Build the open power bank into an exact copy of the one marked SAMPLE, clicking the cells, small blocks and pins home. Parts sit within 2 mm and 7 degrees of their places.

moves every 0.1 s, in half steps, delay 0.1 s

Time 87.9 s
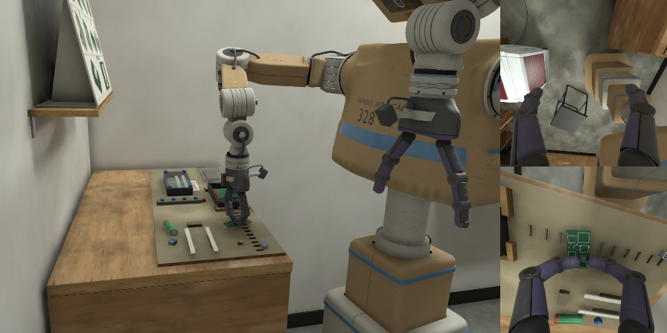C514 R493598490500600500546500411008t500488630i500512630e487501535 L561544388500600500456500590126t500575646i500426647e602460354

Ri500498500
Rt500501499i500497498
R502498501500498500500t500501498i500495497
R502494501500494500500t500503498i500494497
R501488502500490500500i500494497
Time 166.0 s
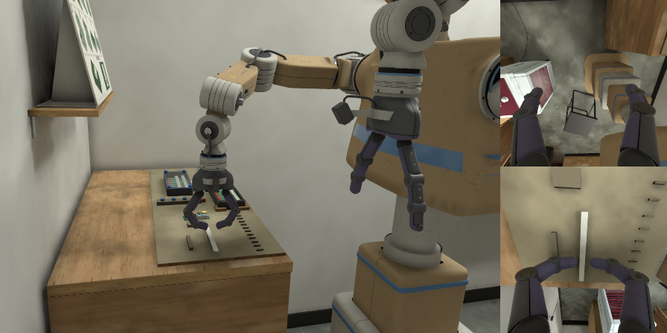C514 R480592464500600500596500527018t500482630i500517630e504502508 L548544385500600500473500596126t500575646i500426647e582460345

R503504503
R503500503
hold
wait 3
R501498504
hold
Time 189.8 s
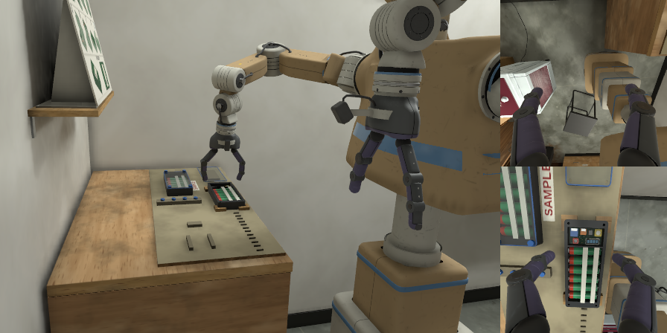C514 R480585550494598518596501526092t500446646i500554647e515494574 L548544385500600500473500596126t500575646i500426647e582460345

R506496495502500501500e494498492
Re497504497
R504498501
hold
hold
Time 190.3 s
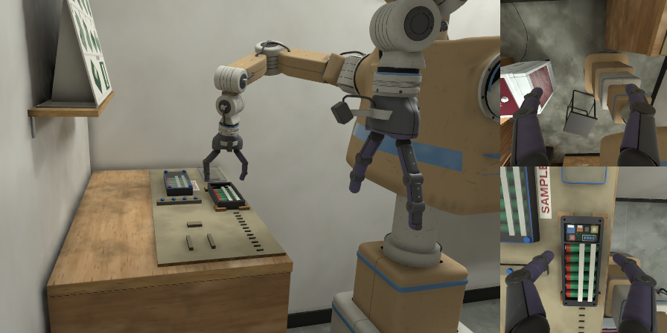C514 R482585550494598520597501526094t500445646i500555647e514493573 L548544385500600500473500596126t500575646i500426647e582460345

B500493499
B500480499
B500467500
B500455500
B500447500
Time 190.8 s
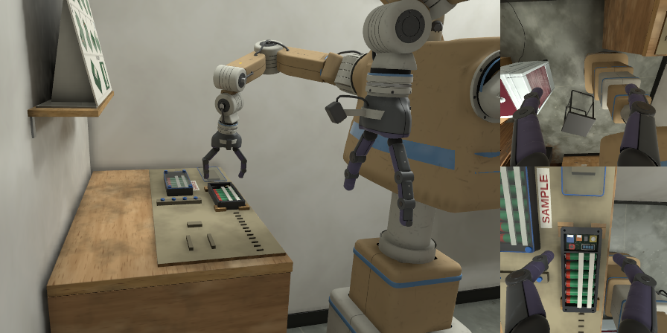C514 R480584557494598521597500526094t500445646i500555647e513493581 L546544392500600501473500596126t500575646i500426647e579460353

B500440500
B500438500
B500440500
B500445500
B500452500
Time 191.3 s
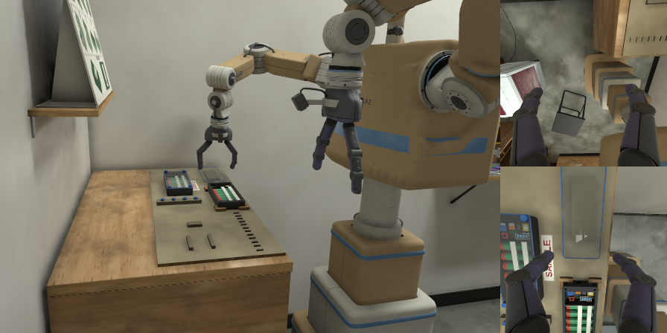C514 R472585587494598520597500526094t500445646i500555647e504493610 L537544423500600500473500596126t500575646i500426647e571460382

B500465500
B500479500
B500492499
hold
hold
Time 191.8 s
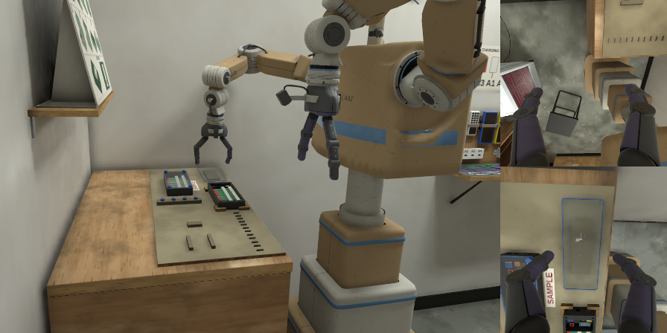C514 R467585603494598520597500526094t500444646i500555647e500493626 L533544438500600500473500596126t500575646i500426647e567461397

hold
R498502508
R496504507
R497516503
R500526500
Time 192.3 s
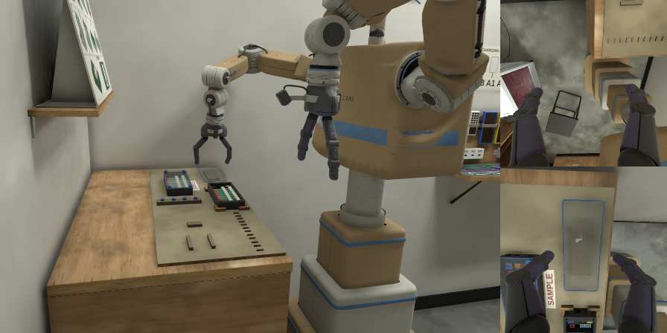C514 R467585604494598520597500526094t500444646i500555647e500494626 L533544439500600500473500596126t500575646i500426647e567460398

R502524501
R502516501500500500500 L502498499
R502510501
R502504499
R502500499
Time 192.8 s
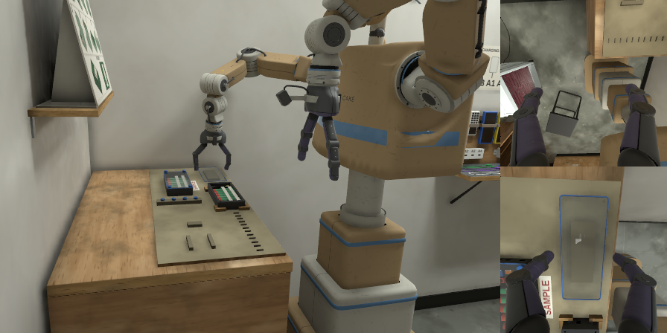C514 R466591604495598520597500525094t500444646i500555647e499497625 L533544438500600500473500596126t500575646i500426647e567460397

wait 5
R502496501
hold
hold
R502498501
hold
R504502499
R505508497500498500500
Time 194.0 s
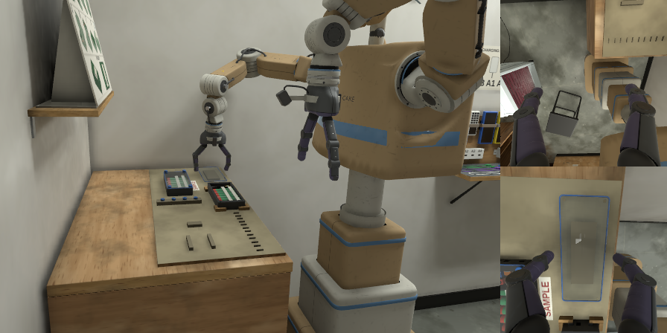C514 R466592604495598520597500525094t500444646i500555647e499497625 L533544438500600500473500596126t500575646i500426647e567460397

R503512497
R502514499
R502512499
R502508501
R502504501t500506500i500495500
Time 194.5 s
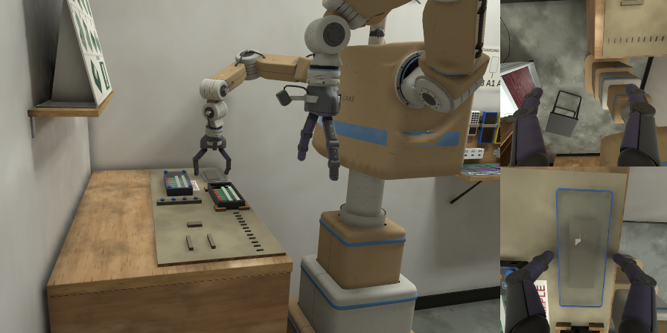C514 R467596604495598520596500526094t500444646i500555647e498499625 L533544438500600500473500596126t500575646i500426647e567460397

hold
Ri500499500
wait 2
Rt500498500
Rt500502501i500493501
Rt500505501i500487501
Rt500508500i500484500
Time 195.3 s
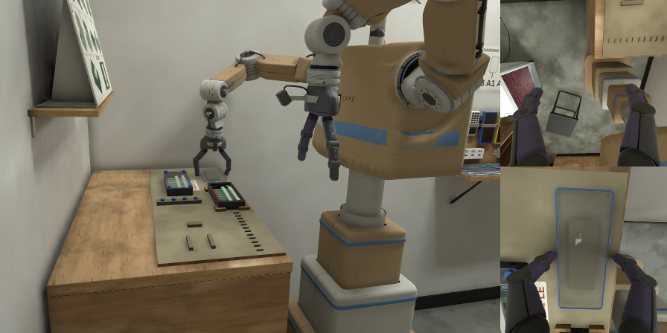C514 R467596604494598520596500526090t500448646i500555647e498499625 L533544438500600500473500596126t500575646i500426647e567460397

Rt500508500
R501492498t500508500i500484500
R501484498
R499464496t500505500i500486500
R504444495t500509499i500489499
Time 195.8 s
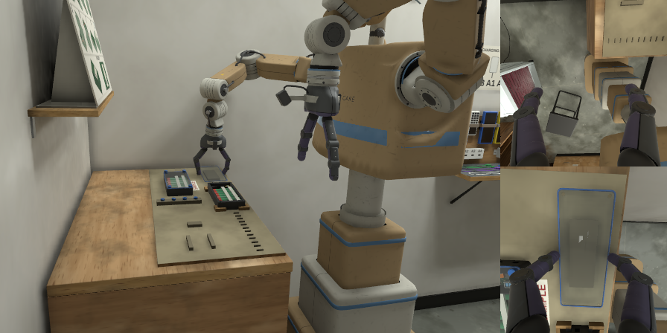C514 R467594604494598520596500526076t500453646i500546647e498499625 L533544438500600500473500596126t500575646i500426647e567460397

R511442470t500510499e493460481
R522462427t500509499i500488499e474460448 L504498499
R530482396t500506498i500491499e461472423
R533494393t500497496i500503494e461476409
R524496430t500497493i500505493e476484436
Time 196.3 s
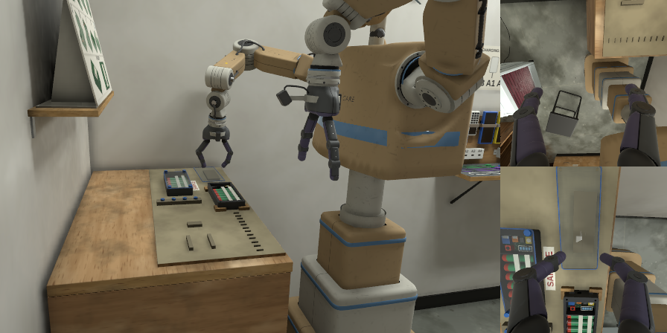C514 R470585590494598520596501526053t500464645i500534646e495490617 L533544438500600500473500596126t500575646i500426647e567460397

R510496474t500497493i500506493
Rt500501494i500500493
Rt500503496i500497493
Rt500502497i500496493
Rt500502498i500496495
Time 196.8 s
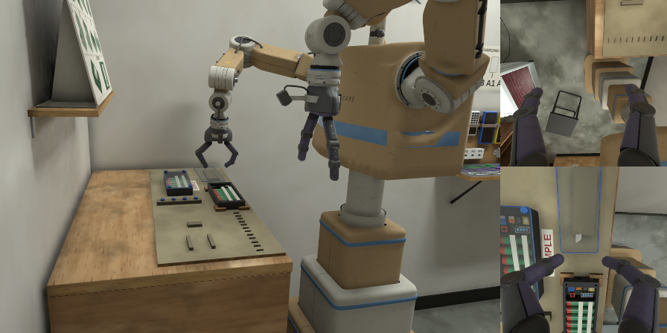C514 R473585581495598520596500526054t500464636i500534634e492488609 L533544438500600500473500596126t500575646i500426647e567460397

Rt500501497i500495497
Rt500503496i500495499
Rt500504496i500495500
Rt500504498i500495500
Rt500504499i500495500
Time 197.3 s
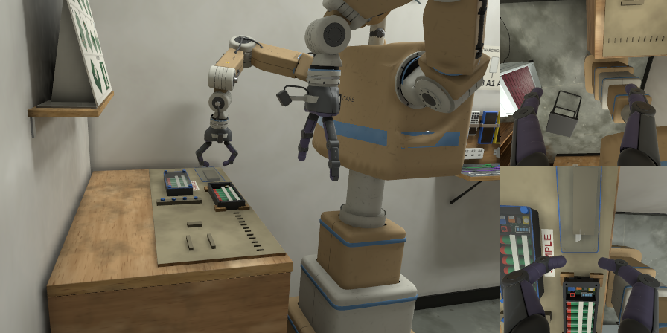C514 R473585581495598520596500526043t500468630i500528631e492488609 L533544438500600500473500596126t500575646i500426647e567460397

Ri500495500
Rt500502500i500495500
Rt500506500i500495500
Ri500495500
Rt500505500i500495500
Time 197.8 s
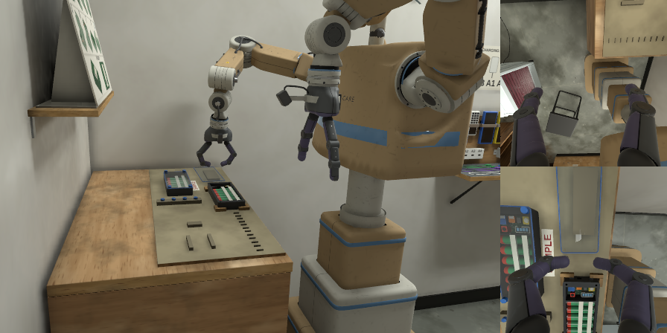C514 R473585581495598520596500526031t500473630i500521630e492488609 L533544438500600500473500596126t500575646i500426647e567460397

Rt500504500i500495500
Rt500503500i500495500
Rt500504500i500495500
Rt500504500i500495500
Rt500504500i500495500
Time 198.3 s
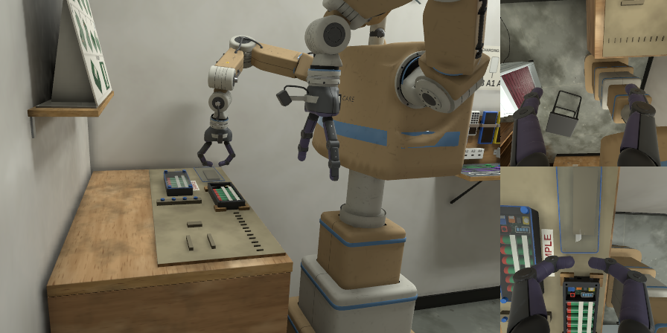C514 R473585581495598520596500526019t500479630i500514630e492488609 L533544438500600500473500596126t500575646i500426647e567460397

Rt500504500i500495500
Rt500505500i500495500
Rt500505500i500495500
Rt500505500i500495500
Rt500501500i500502500
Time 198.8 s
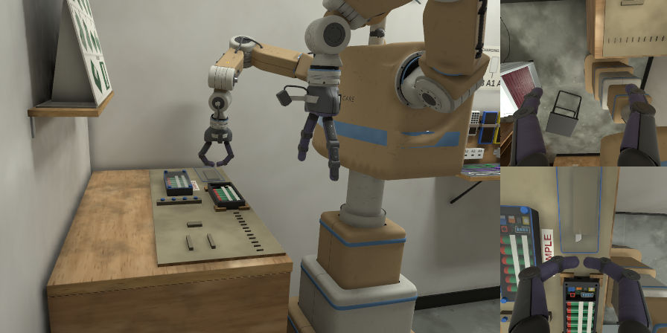C514 R473585581495598520596500526005t500486630i500507631e492488609 L533544438500600500473500596126t500575646i500426647e567460397

R500498506t500487501i500519500
R498498514t500478503i500532507
R491496531500498500500t500475511i500537515
R483496547t500472514i500535514
R479500563500498500500t500478511
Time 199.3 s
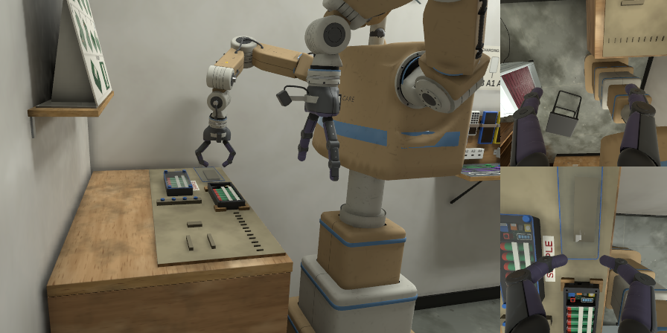C514 R471585586495598520596500527057t500465638i500538642e493488612 L533544438500600500473500596126t500575646i500426647e567460397

R473502575500496500500
R475508570
R484518552501498502500t500498500
R491520529501498502500t500498500
R497518510t500498500
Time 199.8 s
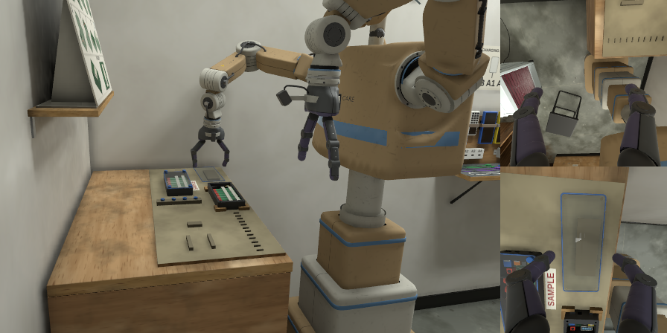C514 R465588602494598520596500529091t500446646i500554646e498491622 L533544438500600500473500596126t500575646i500426647e567460397

R502514501
R502508499
R502502499
hold
hold
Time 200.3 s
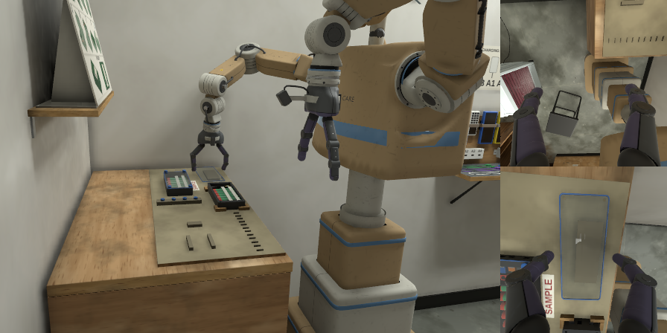C514 R464592603494598520596500530093t500445646i500554646e498493623 L533544438500600500473500596126t500575646i500426647e567460397

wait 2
R502506499
R502512499
R502514501
R502514501e498518501
R502512499
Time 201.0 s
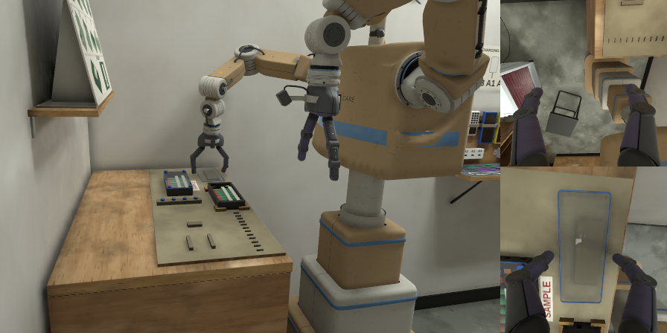C514 R464594603494598520595500530093t500445646i500554646e497495622 L533544438500600500473500596126t500575646i500426647e567460397

R502506501
hold
hold
Rt500506500i500494500
hold
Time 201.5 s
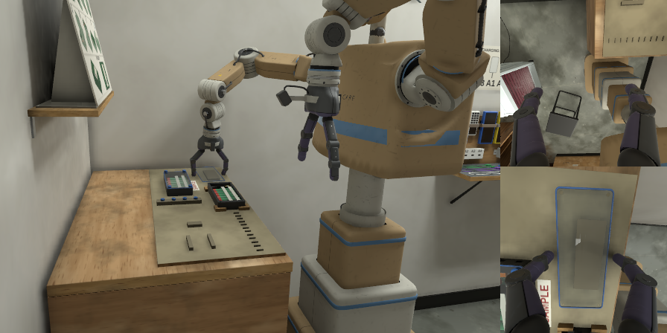C514 R464596603494598520596500530093t500445646i500554646e497497622 L533544438500600500473500596126t500575646i500426647e567460397

R502498499
Ri500494500
Ri500494500
Rt500501500
Rt500503500i500494499
Rt500504500i500494497
Rt500504500i500492493
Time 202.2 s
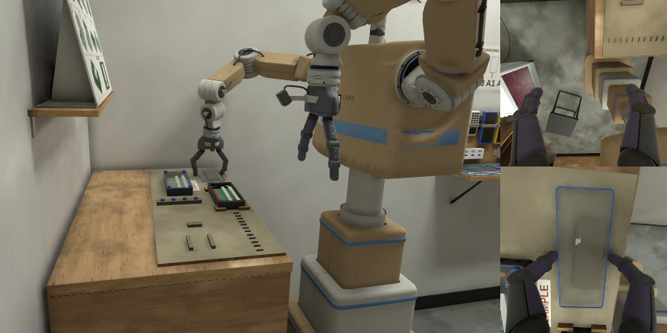C514 R464596603494598520595500530078t500451646i500546645e497497622 L533544438500600500473500596126t500575646i500426647e567460397

Rt500502500i500494500
Rt500507500i500489502
Rt500512500i500483503
Ri500482500
Rt500513499i500481496
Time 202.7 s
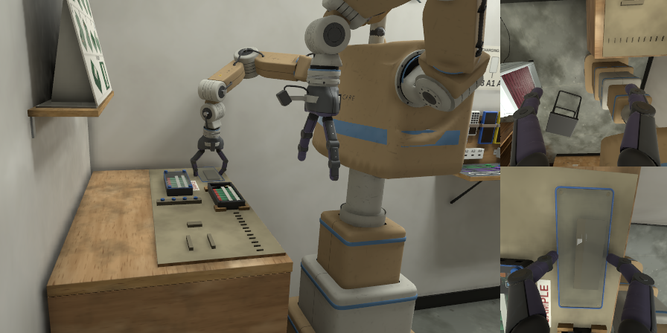C514 R464596603494598520596500530075t500452646i500544645e497497622 L533544438500600500473500596126t500575646i500426647e567460397

hold
hold
R502492501
R502486499
R502482499
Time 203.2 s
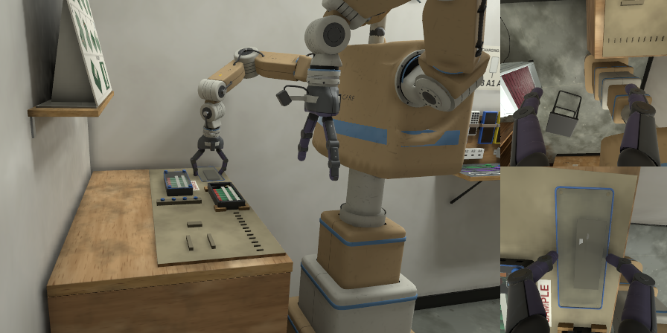C514 R464596603494598520596500530074t500452646i500543644e497497622 L533544438500600500473500596126t500575646i500426647e567460397

R502482499
R502488499
hold
R502496501
hold
R502494499t500512500i500484498
R502484499t500511500i500485498
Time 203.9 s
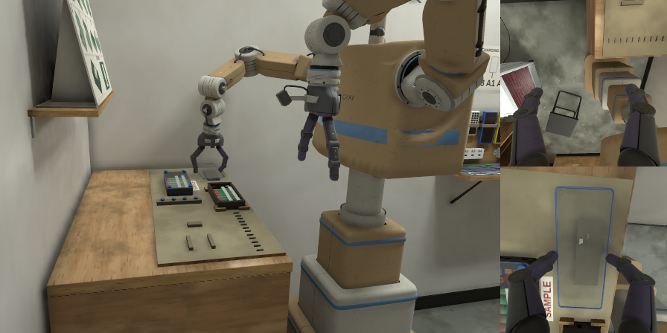C514 R464593603494598520596500530074t500452646i500543644e497496623 L533544438500600500473500596126t500575646i500426647e567460397

R503472497t500510500i500487499
R510460480t500509500
R517456457i500488499
R527468418
R537486386500502500500t500508500i500489499e463478417
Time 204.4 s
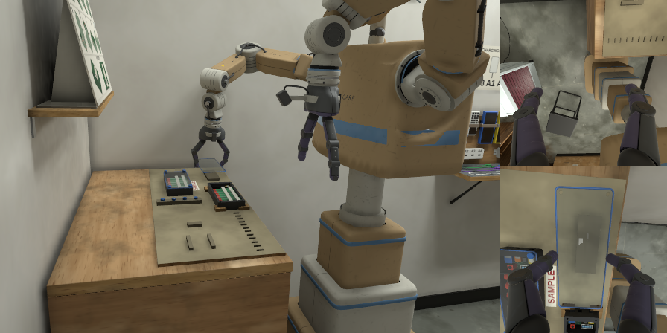C514 R466586598493598520595501530075t500451646i500543644e497492622 L533544438500600500473500596126t500575646i500426647e567460397

R543494373e461476396
R544496371500502500500e466482391
R544496371498502501500e476480380
R545498374498502501500e486488376
R538498388498502499500e494498396
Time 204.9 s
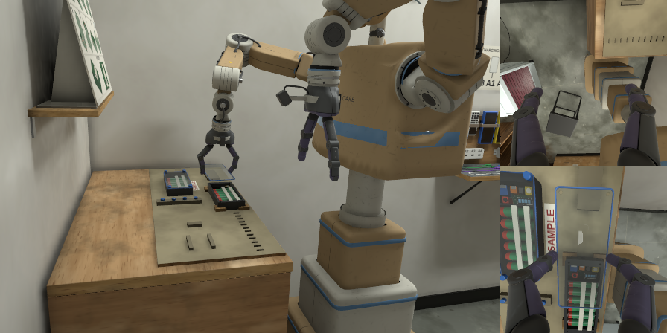C514 R476585566492598520596502528075t500451646i500543644e488487595 L533544438500600500473500596126t500575646i500426647e567460397

R533500406498502499500
R524504434
R517508459
R508510480
R504512495
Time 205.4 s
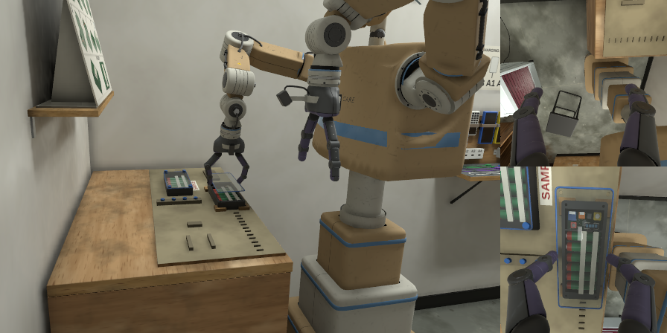C514 R483586543492598520596502527075t500451646i500543644e488488573 L533544438500600500473500596126t500575646i500426647e567461397

R501510502
R501506502
R501502502
hold
hold
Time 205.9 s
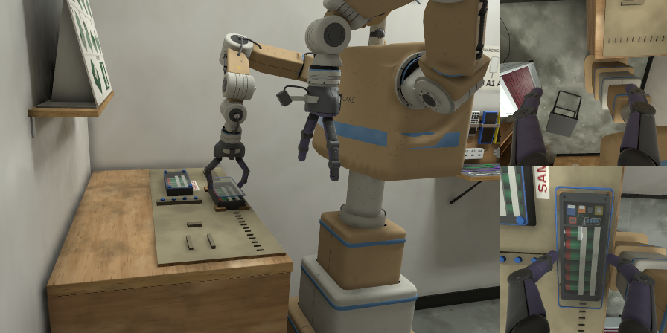C514 R483589542492598519596502527075t500451646i500543644e488490572 L533544438500600500473500596126t500575646i500426647e567461397

hold
hold
hold
R501498502
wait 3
R504504501
R504512501
R504514501
R501510502
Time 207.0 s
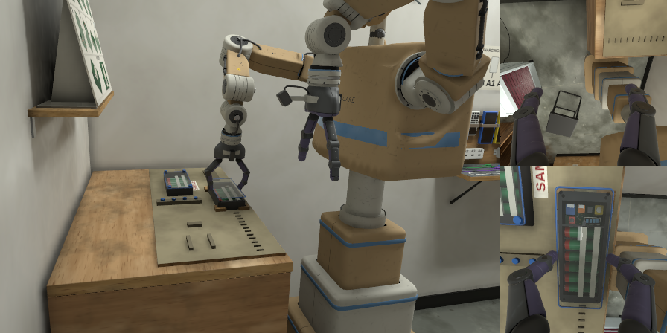C514 R484590542493598519596502527075t500451646i500543644e488491572 L533544438500600500473500596126t500575646i500426647e567461397

R501506502
hold
R501500502
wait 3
Rt500504500i500495500
Rt500501500i500500501
Rt500498500i500502502
Rt500496500i500504502
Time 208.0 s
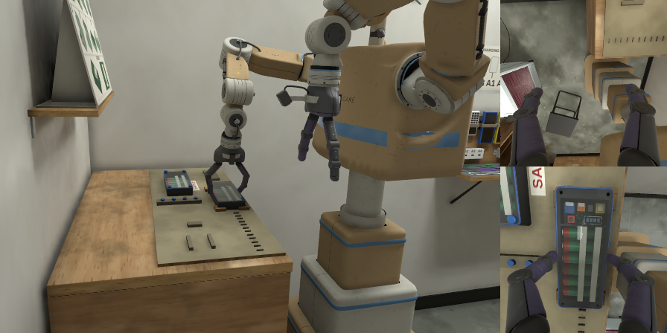C514 R484592542492598519596502527077t500451646i500544645e487493572 L533544438500600500473500596126t500575646i500426647e567461397

Rt500493500i500509501
hold
Rt500499500i500505500
Rt500502500
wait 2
R502492501
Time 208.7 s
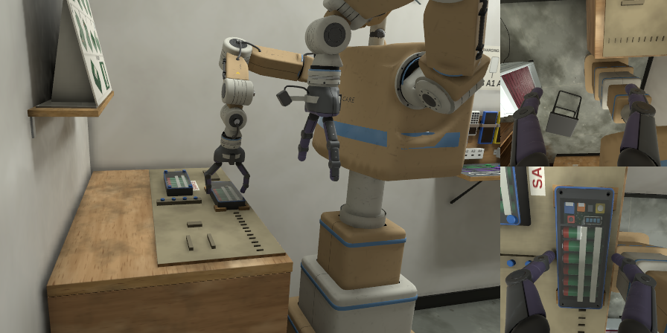C514 R484593542492598519596502527090t500446646i500553646e487493572 L533544438500600500473500596126t500575646i500426647e567461397

R502482501
R500472500498492499500t500511497i500488495
R496468499499478498500t500512496
R487474494497460495500i500486491
R474480488495444494500t500506495i500486487
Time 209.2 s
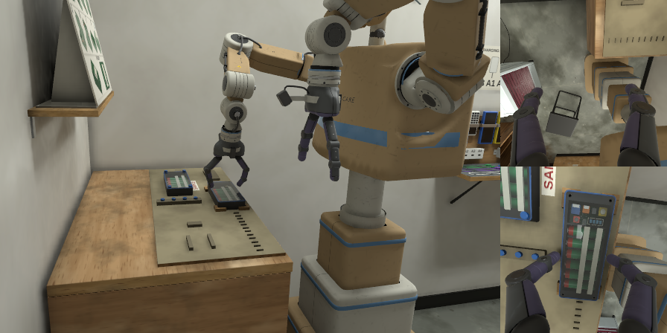C514 R483587541492598518593501538068t500457643i500542642e488489573 L533544438500600500473500596126t500575646i500426647e567461397

R467486486495434494500t500510491i500488489
R463490484497432495500t500512488i500489493e503482503
R463494484497432497500t500509491i500491498
R465496483496432499500i500488500
R465500483498430501500t500503499i500495500
